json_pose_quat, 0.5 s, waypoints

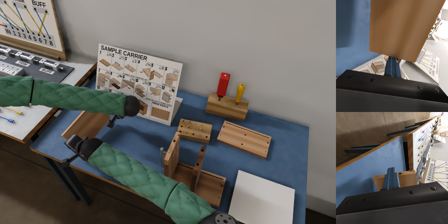R 715 274 68, 16 80 -58, 1 59 81, 0. L 937 240 97, 20 80 -57, 0 58 81, 0. Base. Camera 363 -307 931, 60 24 -76, 38 -93 0
{"right": {"position": [0.715, 0.274, 0.068], "rotation": [0.069, 0.040, 0.888, 0.453], "gripper": 0.000}, "left": {"position": [0.937, 0.240, 0.097], "rotation": [0.091, 0.044, 0.884, 0.456], "gripper": 0.000}, "base": [0.000, 0.000, 0.000]}

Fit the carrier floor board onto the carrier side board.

{"right": {"position": [0.751, 0.276, 0.070], "rotation": [0.065, 0.117, 0.858, 0.496]}, "left": {"position": [0.951, 0.222, 0.073], "rotation": [0.064, 0.112, 0.859, 0.496]}}
